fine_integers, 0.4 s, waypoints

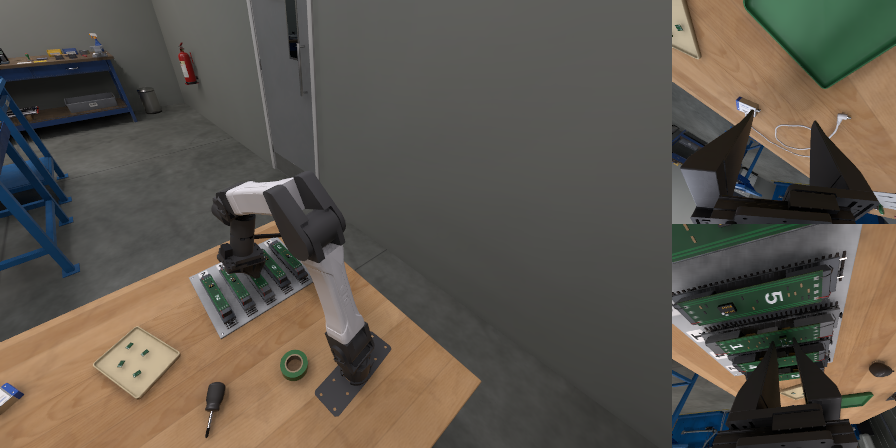R 419 -289 911, 4 26 -97, -99 13 0, 23. L 350 315 985, 40 -10 -91, -38 89 -26, 75. Camera -101 -63 1507, 53 -57 -63, -73 -68 0
41918,-28866,91102,-19345,22032,2516,2320,34962,31458,98525,-6101,26860,-2618,7500

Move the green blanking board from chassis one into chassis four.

41859,-28741,90871,-19271,22095,2504,2020,34949,31471,98524,-6105,26858,-2618,7500
